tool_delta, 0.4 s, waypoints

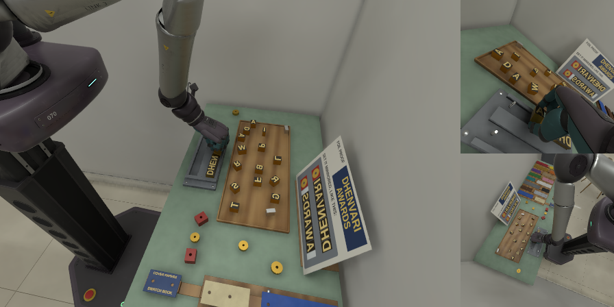R -36 570 555, 1 100 0, 99 -1 -16, 7, tips 16 31 124, 15 62 125, 6 45 64, -10 41 58, -22 41 53. Base. Camera 610, 1 73 68, 100 -1 0

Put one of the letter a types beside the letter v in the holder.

R498499504500500500493t500504499i501496499m500500500r500501500l500500500 B500500500
